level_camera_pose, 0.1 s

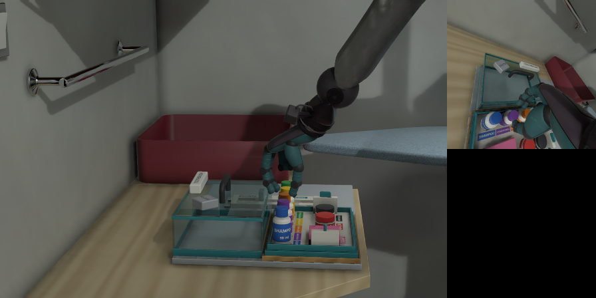R 110 408 1408, 0 100 0, -74 0 67, 31, tips 15 24 124, 24 70 126, 7 70 125, -10 40 64, -22 40 57. Base. Camera 541, 0 23 97, 100 2 0
R527602602500600500426500567031t500500500i500500500m500500500r500500500l500500500 B500500500

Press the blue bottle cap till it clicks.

R527602602500600500426500567029t500503500i500498500m500498500r500500502l501499502
